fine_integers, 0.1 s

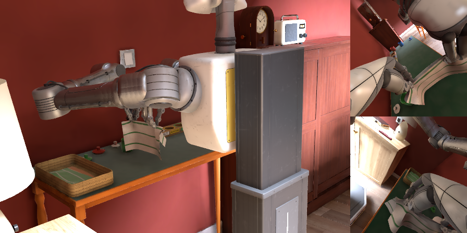R 435 -13 174, 0 0 -100, 1 100 0, 0, tips 19 50 132, 25 62 134, 5 53 135, -12 54 132. L 587 -7 174, 0 -1 -100, 0 100 -1, 0, tips 19 -51 133, 25 -63 135, 7 -52 136, -11 -52 132. Base. Camera -801 976 596, 73 -64 -24, -67 -74 -4
43467,-1349,17413,135,31407,-65,0,1865,4991,13176,2465,6240,13362,470,5275,13518,-1178,5387,13179,58716,-723,17384,-50,31372,-145,0,1865,-5062,13297,2495,-6345,13497,714,-5225,13552,-1119,-5223,13156,0,0,0

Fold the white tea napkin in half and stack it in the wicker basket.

43672,1639,17437,140,31372,9,0,2162,7672,11670,2248,4800,12744,532,4209,12900,-1179,5381,13180,58887,2171,17292,-52,31405,-83,0,2265,-8060,11595,2155,-4550,12739,545,-3958,12861,-1118,-5240,13164,1,1,1
